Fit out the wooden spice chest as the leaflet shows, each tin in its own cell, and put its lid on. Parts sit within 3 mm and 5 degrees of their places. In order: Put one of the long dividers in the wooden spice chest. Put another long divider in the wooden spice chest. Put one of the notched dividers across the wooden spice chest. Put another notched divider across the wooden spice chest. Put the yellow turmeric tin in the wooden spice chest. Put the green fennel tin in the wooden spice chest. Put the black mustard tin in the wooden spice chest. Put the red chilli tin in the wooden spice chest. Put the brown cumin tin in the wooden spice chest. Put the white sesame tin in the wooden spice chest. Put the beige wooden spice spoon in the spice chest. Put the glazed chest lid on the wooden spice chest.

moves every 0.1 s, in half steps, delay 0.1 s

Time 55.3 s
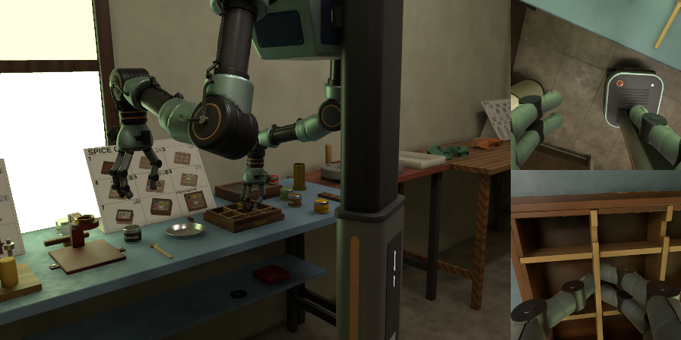C512 R490612634492600494421490439000t500493645i512509646m488509646e556528594 L427560508500600500555500583065t500542646i512459647m488459647e481522454

R503498499t500506498i500494498m500494498
R503496499t500499500i500501500m500501500
R503490499t500498500i500502500m500502500
R504466499t500497499i500503499m500503499
R512444502t500495499i500504499m500504499
R551444510503498499500t500486500i500513500m500513500
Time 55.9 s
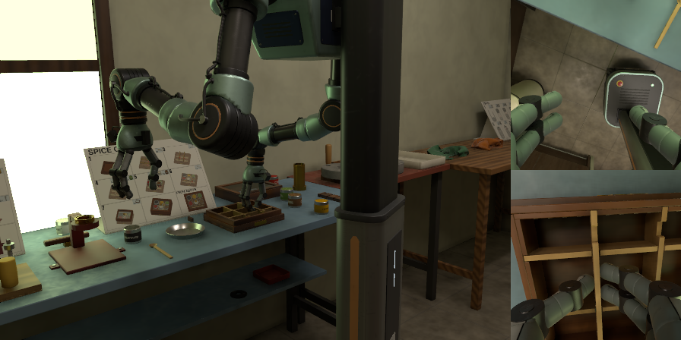C512 R490608634493600494421490439004t500490645i512511646m488511646e558528594 L427560509500600500555500583065t500542646i512459647m488459647e481522454

R593458518503496497500t500479501i500520501m500520501
R619474522501496496500t500474501i500526501m500526501
R629482525501496496500t500480500i500519500m500519500
R629486525504494495500
R625488524504494495500
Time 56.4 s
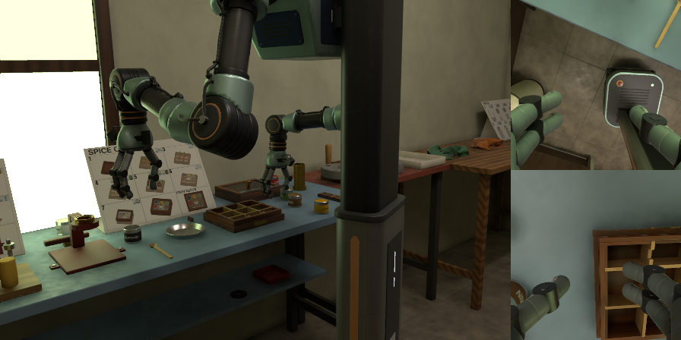C512 R514598639495600496422494437057t500463646i512537647m488537647e583522600 L427560508500600500555500583065t500542646i512459647m488459647e481522454

R623488523504496495500
R618488524503496497500
R601488520503496497500
R570492512
R539496504501498498500
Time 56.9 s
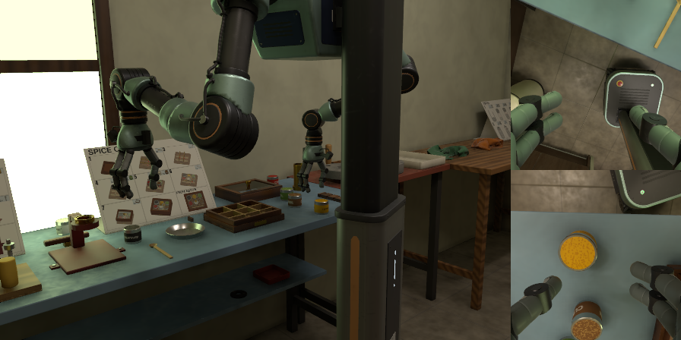C512 R546595646499600500425499433066t500458645i512541646m488541646e610499616 L427560509500600500555500583065t500542646i512459647m488459647e481522454

hold
R500498500
hold
R501502498
R503518497
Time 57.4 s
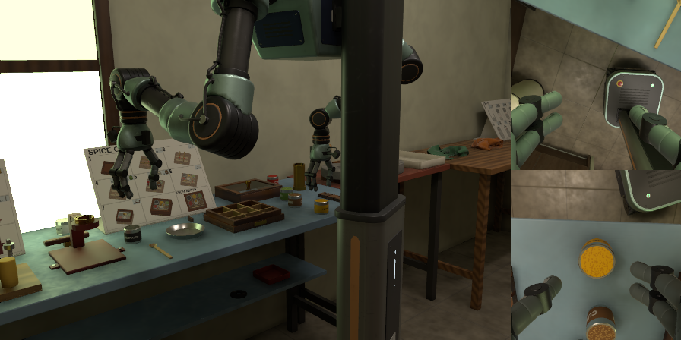C512 R551595646500600500426500433066t500458645i512541646m488541646e612494619 L427560508500600500555500583065t500542646i512459647m488459647e481522454

R503536497
R501544496
R499542496
R499536497
R501532498
